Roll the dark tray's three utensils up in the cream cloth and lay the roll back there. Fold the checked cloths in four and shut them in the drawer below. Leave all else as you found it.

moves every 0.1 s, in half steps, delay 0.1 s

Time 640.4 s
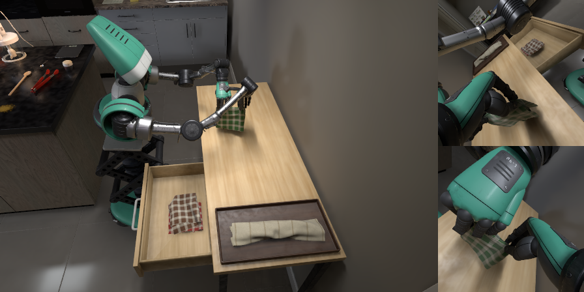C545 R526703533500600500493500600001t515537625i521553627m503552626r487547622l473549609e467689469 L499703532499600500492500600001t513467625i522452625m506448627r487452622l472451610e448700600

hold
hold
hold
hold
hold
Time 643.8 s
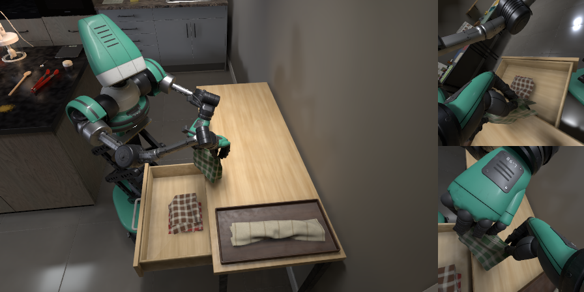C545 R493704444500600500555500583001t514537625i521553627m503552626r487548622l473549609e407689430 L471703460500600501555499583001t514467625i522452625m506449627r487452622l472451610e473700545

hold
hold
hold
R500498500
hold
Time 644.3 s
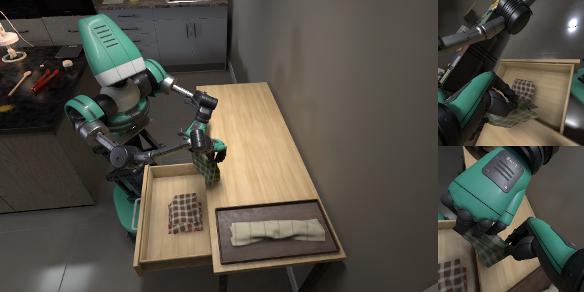C545 R491704441500600500558500581001t514537625i521553627m503552626r487548622l473549609e404689429 L469703457500600501558500582001t514467625i522452625m506449627r487452622l472451610e473700542

hold
hold
hold
hold
hold
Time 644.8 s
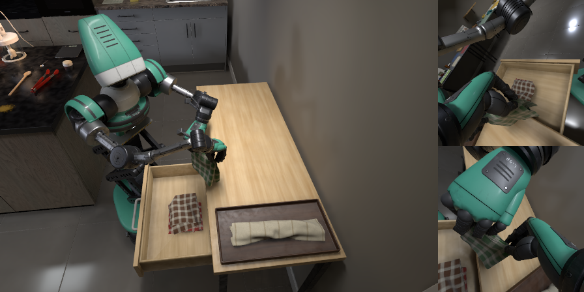C545 R491703441500600500558500581001t514537625i521553627m503552626r487548622l473549609e404689429 L469703457500600501558500582001t514467625i522452625m506449627r487452622l472451610e473700542

hold
hold
hold
hold
hold
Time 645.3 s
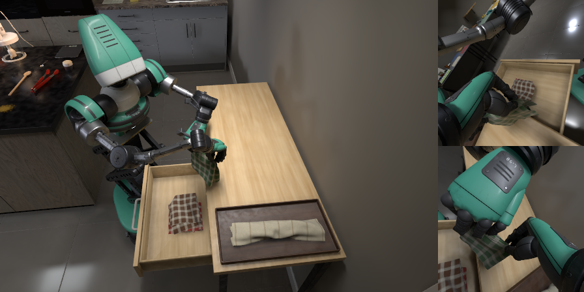C545 R491703441500600500558500582001t514537625i521553627m503552626r487548622l473549609e404689429 L469703457500600501558500582001t514467625i522452625m506449627r487452622l472451610e473700542

hold
hold
hold
hold
hold
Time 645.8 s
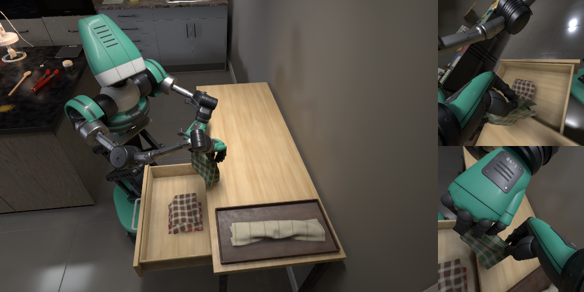C545 R491703441500600500558500582001t514537625i521553627m503552626r487548622l473549609e404689429 L469703457500600501558500582001t514467625i522452625m506449627r487452622l472451610e473700542

hold
hold
hold
hold
hold
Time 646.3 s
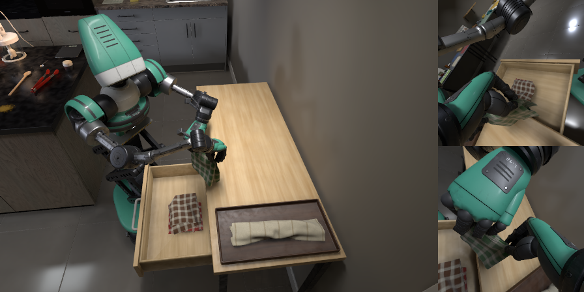C545 R491703441500600500558500582001t514537625i521553627m503552626r487548622l473549609e404689429 L469703457500600501558500582001t514467625i522452625m506449627r487452622l472451610e473700542

hold
hold
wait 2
R495500494500498500500 L493500493500498500500
R491500487499494501500 L485500481499494501500
R485500478499490501500 L477500469499490501500
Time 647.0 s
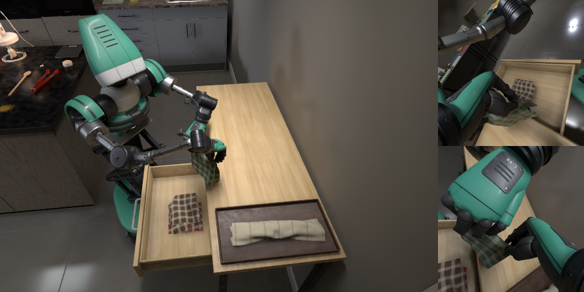C545 R490704440500600500557500582001t514537625i521553627m503552626r487548622l473549609e404689428 L468703456499600501557500582001t514467625i522452625m506449627r487452622l472451610e473700542

R483500475496486501500e491482487 L473502465499486501500
R480502472496486501500e489482485 L472502461497486500500e495492486
R480502469497486503500 L472504461497486500500e500484489
R481504471497486503500 L473504459497486500500e499484487
R481506471496486501500 L475508461499486501500
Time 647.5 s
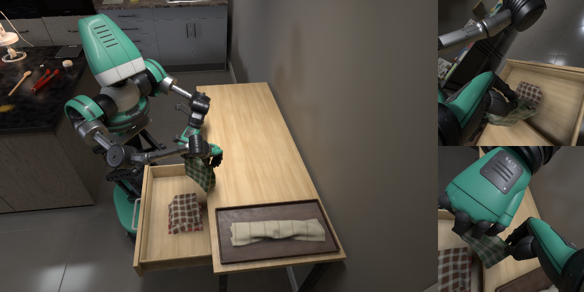C545 R485704433498600497547503588001t514537625i521553627m503552626r487548622l473549609e403685426 L462704446499600499547501588001t514467625i522452625m506449627r487452622l472451610e472699537

R483504470496486501500 L475506461497486500500
R483506470497486503500 L473508459497486500500
R483506470494488503500 L473508459496486501500
R484508471494488503500 L475508461496486501500
R483510470493488501500 L476510459496488501500
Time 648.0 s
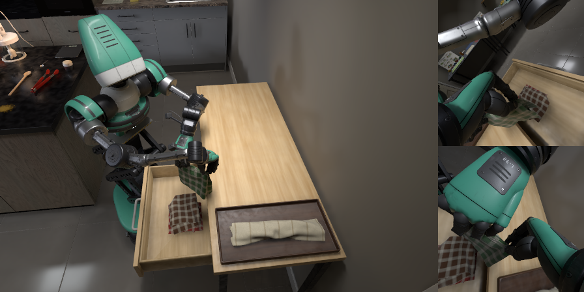C545 R481706425497600493537508593001t514537625i521553627m503552626r487548622l473549609e402683425 L457706435499600497536504593001t514467625i522452625m506449627r487452622l472451610e469698532

R484510471491488502500 L476512459496488501500
R483512470491488502500 L476514459494488503500
R484514471491488502500 L478514458494488503500
R486518470491488502500 L479516460493488501500
R486518470491488502500 L479518460494488500500
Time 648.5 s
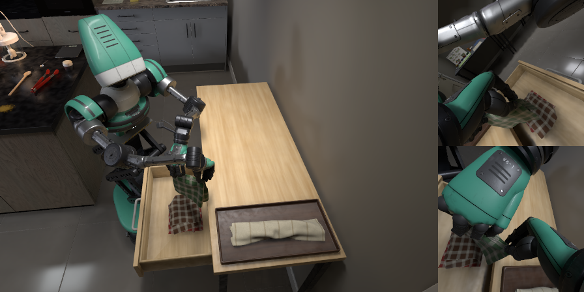C545 R477709418497599487527514595001t515537625i521553627m503552626r487548622l473549609e401682424 L452709425498600493527507596001t514467625i522452625m506449627r487452622l472451610e465699526

R486518470491488502500 L479520460494488503500
R486520470490488501500 L479520460494488503500e488496484
R487522471489488502500 L480522461494488503500e495486488
R487522471490488504500 L483520461494488500500e495480488
R490522471491490502500 L483522461493490501500e493482487
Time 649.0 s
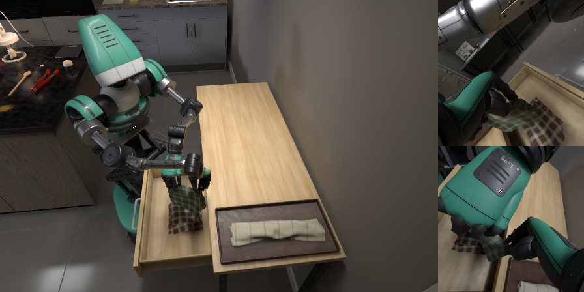C545 R474714409497598479517522596001t515537625i521553627m503552626r487548622l473549609e401682424 L448714414498599488517512598001t513467625i522452625m506449627r487452622l472451610e462698522

R490522471492490500500 L483524461493490501500e493484487
R490526471492488500500 L485526460493488501500e492486486
R490528471492488500500 L485526460493488501500e488486484
R491528473490488501500 L486528461490488501500e488486484
R493530474490488501500 L487530463490490501500e486486485
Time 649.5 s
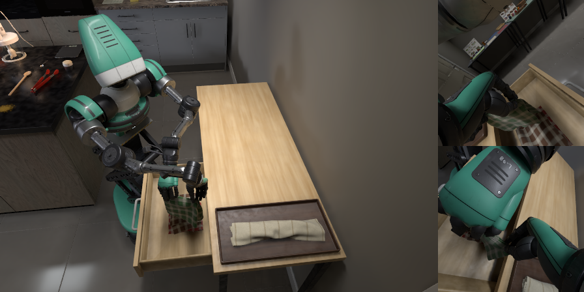C545 R471721401498596471507530595001t515537625i521553627m503552626r487547622l473549609e400683423 L445721403499598482507518598001t513467625i522452625m506448627r487452622l472451610e460694517

R494532479492490500500 L489534467493490501500e486490485
R495534480492490500500 L490534471493488501500e488490487
R495538483492490500500 L492540477493490501500e491494490
R498538489 L494538481492494500500e493496493
R499536493494496500500 L495534488494496500500e495498494
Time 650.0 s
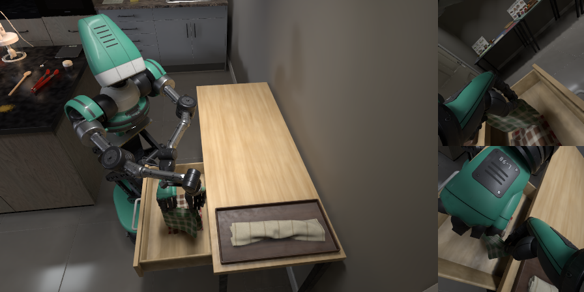C545 R469730395501593464498536593001t515537625i521553627m503551626r487547622l473549609e399686422 L443730395500597476498524597001t513467625i522452625m506448627r487452622l472451610e457691514

R500526497 L496526493e494498497
R501512499 L497514497
L497504500499500501500
hold
hold
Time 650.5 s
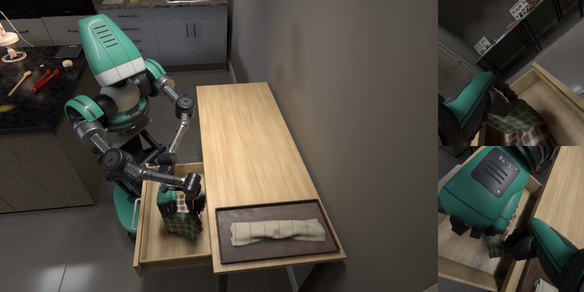C545 R469735394501592462498538592001t515537625i521553627m503551626r487547622l473549609e398688422 L443735393501597474497526596001t513467625i522452625m506448627r487451622l472451610e456691513

hold
hold
hold
hold
hold
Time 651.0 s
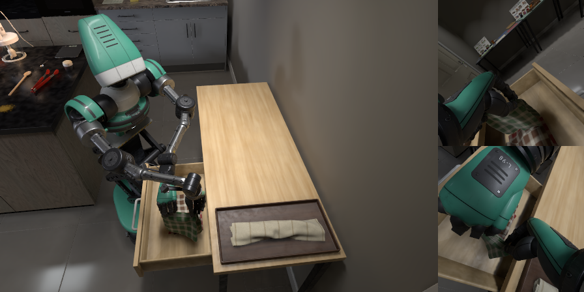C545 R469735394501592462497538592001t515537625i521553627m503551626r487547622l473549609e398688422 L443735393501596474497526596001t513467625i522452625m506448627r487451622l472451610e456691513

hold
hold
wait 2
R500502508 L495502507
R499504514497498500500 L495506513497500500500
R499508520 L496510520
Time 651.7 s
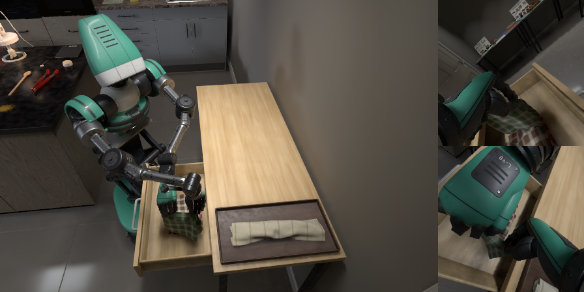C545 R469735394501592462498538592001t515537625i521553627m503551626r487547622l473549609e398689422 L443735394501596474497526596001t513467625i522452625m506448627r487451622l472451610e456691513

R499510525497500500500 L495510524496500501500
R499512528497500500500 L493512525
R499510528 L493512525497498500500
R499510528497500500500 L495512527497498500500
R499512528 L495512527
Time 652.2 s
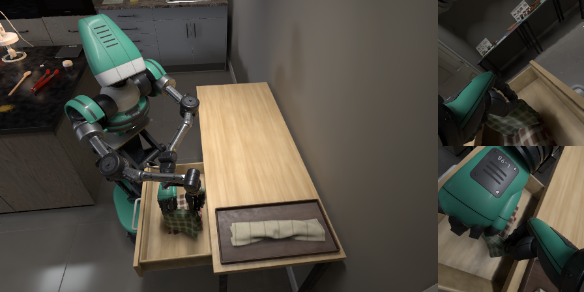C545 R469738400501591459497541591001t516537625i521553627m503551626r487547622l473549609e394694420 L442738399501596471497529596001t513467625i522452625m506448627r487451622l472451610e461694518

R499512528499498499500 L495512527499500501500
R499510528499498499500 L495512527496500501500
R497510527497498500500 L495512527
R497512527497498500500 L493512525497498500500e513510520
R499512528497498500500e492508497 L495512524499498501500
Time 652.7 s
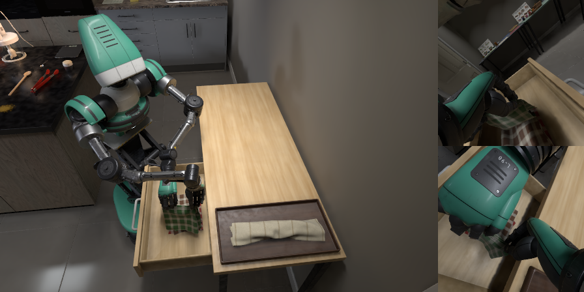C545 R468741407502590457496543590001t516537625i521553627m503551626r487547622l473549609e392698419 L441741406502595468496532595001t513467625i522452625m506448627r487451622l472451610e465697525

R499514528 L496514525499498501500
R499512525 L496514525496498501500
R499514525499498499500 L496516525
R499514525 L495516524496500501500
R498516524497498500500 L495516524496500501500
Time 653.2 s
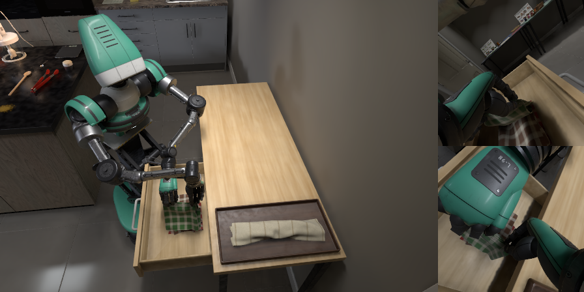C545 R467745413502590456495544589001t516537625i521553627m503551626r487547622l473549609e390701419 L441745412502594466494534594001t513467625i522452625m506448627r487451622l472451610e468701531

R498516524497500500500 L495516524494500500500
R499516525497500500500 L495516524
R499516525 L495516524496498501500m498512494
R499516525497498500500 L495518524496498501500
R498518524 L496518522494498500500
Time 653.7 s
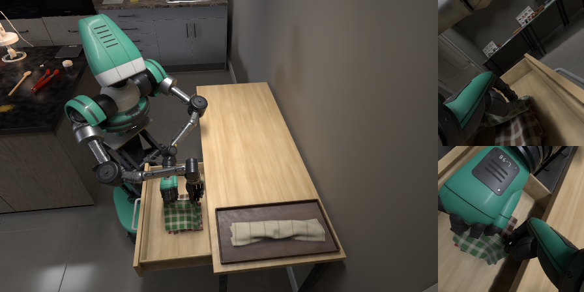C545 R466749419503589454494546588001t516537625i521553627m503551626r487547622l473549609e389704419 L440749418502592462494538592001t512467625i522452625m505448627r487451622l472451610e469707537

R498518524496500498500 L496518522494500500500t506471489
R498518521496500498500 L496520522494500500500
R498518521496500498500 L498518524494500500500
R498520524497500500500 L496518522494500500500
R498518524496500501500 L498518521494500500500
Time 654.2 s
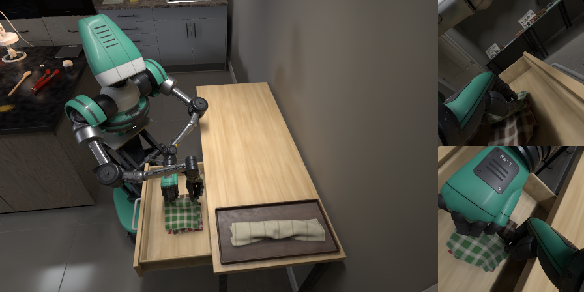C545 R466754425504587451494549587001t515537625i521553627m503551626r487547622l473549609e388707420 L439754423503591458494542590001t511467625i522452625m501449627r487452622l472451610e468713544

R499518523494500500500 L498520521494500500500e498518524
R498518521 L498520521494500500500
R498520521496500498500 L496520522496500501500
R498518521494498500500 L498518521496500501500
R499514517 L499514517496500501500
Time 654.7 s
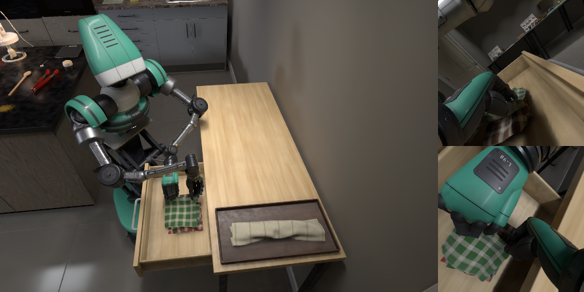C545 R465759430504585448495552585001t515537625i521553626m503551626r487547622l473549609e387710421 L438759429503588453494547588001t511467625i522452625m501449627r487452622l472451610e467718551

R500510511497500500500 L500510511497500500500
L498506507
hold
hold
hold
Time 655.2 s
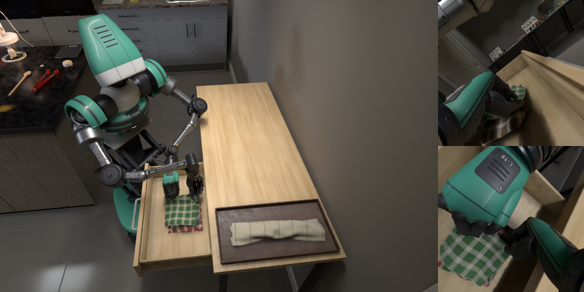C545 R465761433504584446494555584001t515537625i521553626m503551626r487547622l473549609e388711422 L438761431503587452494548587001t511467625i522452625m501449627r487452622l472451610e466721554

hold
hold
R500504506497500500500 L501504501497500500500
R500510508 L504506504496500498500
R501508507497500500500 L503506506
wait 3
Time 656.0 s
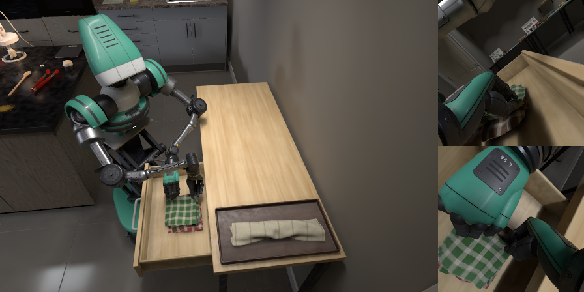C545 R465762434504583444494556583001t515537625i521553626m503552626r487547622l473549609e388711423 L438762432504587450495550586001t511467625i522452625m501449627r487452622l472451610e466723555

Rt503527489i498483493m502493496r500501500l499501500 Lt506472489i497513494m503510494l500499500
Rt501515494i499494497m501501498r499507501l498507501 Lt505483494i499502498m503502496r500493500l499493501
Rt500498498i501507499m501510499r500513501l498516501 Lt504499499i499488501m502490499r500487501l499487501
Rt500489499i504513500m500512499r499521502l500517500 L500500500t503507500i498482501m502485499r500485500l500484500
Rt499486500i503513499m500513500r501514499 Lt503511500i499486499m502485499r501490499l500487500
Ri501510499r501509499 Li498488499m501490499r501492499l501494499
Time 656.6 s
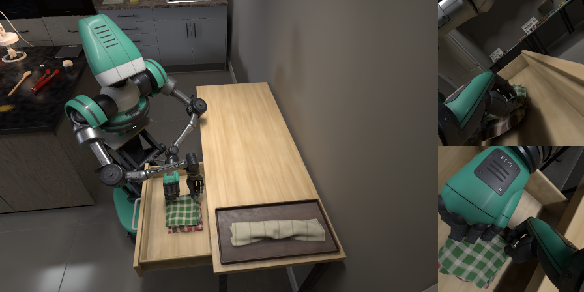C545 R465762434504583444494556583008t516536623i520559626m504559625r487559623l471562610e388711423 L438762432504587450495550586008t515466624i522443625m503441626r487441623l471440610e466723555

Rt500496501i501504500r501502498l501504499 Lt500504500i499495500m501496500r500494500l501495499
Rm500501500 Lt499500500m500500501
Rt500501500i500499500
Rl500501500 Lm500501500
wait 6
R497498506 L498498507
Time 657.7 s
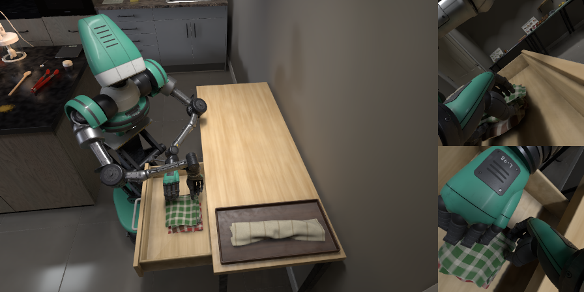C545 R465762434504583444494556583026t515526624i521567625m504568625r488568621l472570609e388711423 L439763432504587450495550586026t515474624i521433625m504433625r487432622l473430609e466723555

R497496514 L499496514499500501500
R495494521 L499492523
R495492527 L497492527
R496492531501502501500 L496492531
R496494531 L494494532503500500500
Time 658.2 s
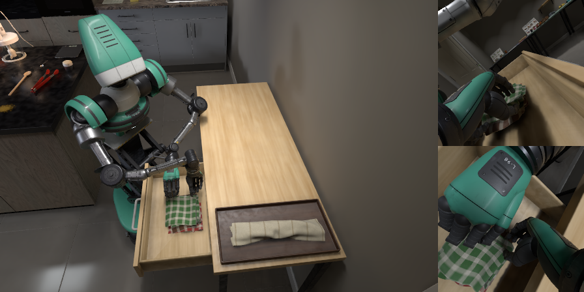C545 R464761438504583444494556583026t515526624i521567625m504568625r488568621l472570609e388712423 L438761437503586450494550586026t515474624i521433625m504433625r487432622l473430609e466723560

R496492531503500500500 L496492531
R496490528 L496490528503500500500
R496486522506500500500 L496486522506500500500
R496480517508502500500 L495482518510500502500
R495474513511502500500 L494476514511502500500e523462490
